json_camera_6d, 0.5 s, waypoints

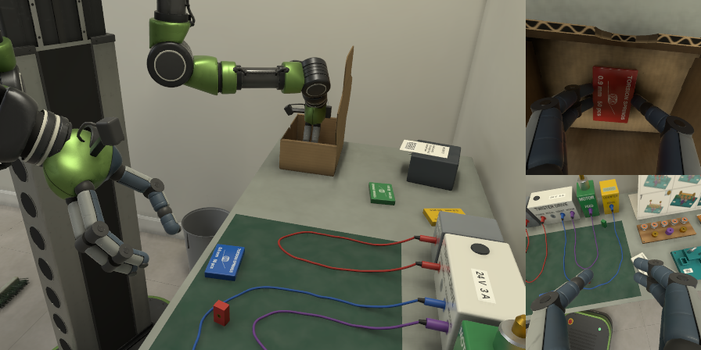R -128 75 491, 64 76 10, -36 41 -84, 56, tips 0 -37 145, 12 36 147, -12 36 147. L 141 -71 1213, -2 89 46, 27 -43 86, 49, tips 0 32 145, 12 -34 146, -12 -34 146. Base. Camera 504, 2 -89 -45
{"right": {"position": [-0.128, 0.075, 0.491], "rotation": [0.675, -0.504, -0.539, -0.361, 0.411, -0.837], "gripper": 0.056, "thumb": [0.000, -0.037, 0.145], "index": [0.012, 0.036, 0.147], "middle": [-0.012, 0.036, 0.147]}, "left": {"position": [0.141, -0.071, 1.213], "rotation": [-0.961, -0.142, 0.236, 0.275, -0.434, 0.858], "gripper": 0.049, "thumb": [0.000, 0.032, 0.145], "index": [0.012, -0.034, 0.146], "middle": [-0.012, -0.034, 0.146]}, "base": [0.000, 0.000, 0.000]}

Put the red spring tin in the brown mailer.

{"right": {"position": [-0.128, 0.075, 0.491], "rotation": [0.675, -0.505, -0.539, -0.361, 0.411, -0.837], "gripper": 0.057, "thumb": [0.000, -0.037, 0.145], "index": [0.012, 0.037, 0.147], "middle": [-0.012, 0.037, 0.147]}, "left": {"position": [0.141, -0.071, 1.213], "rotation": [-0.961, -0.143, 0.235, 0.275, -0.434, 0.858], "gripper": 0.066, "thumb": [0.000, 0.043, 0.145], "index": [0.012, -0.043, 0.146], "middle": [-0.012, -0.043, 0.146]}, "base": [0.000, 0.000, 0.000]}
